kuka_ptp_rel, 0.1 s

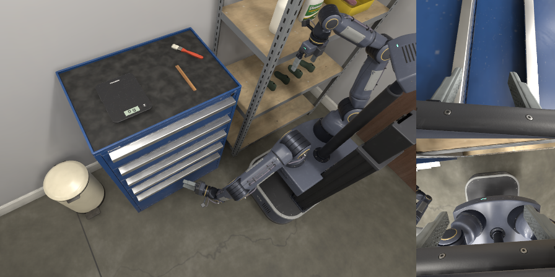R joints -50 25 12 61 -15 112 58, 306 41 1050, 0 0 -100, 0 -100 0, 110. L joints 92 95 15 64 -58 -79 -97, 287 661 381, 77 64 0, 0 0 100, 67. Torso joints 279. Camera -128 889 1795, 38 -32 -87, -53 -84 8

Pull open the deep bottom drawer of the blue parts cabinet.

R: PTP_REL {A1 0.37, A2 0.09, A3 0.61, A4 -0.28, A5 -0.25, A6 0.25, A7 0.10}
L: PTP_REL {A1 0.00, A2 -0.09, A3 0.03, A4 0.13, A5 0.02, A6 0.01, A7 -0.06}
SET_torso({t1 -8.8})
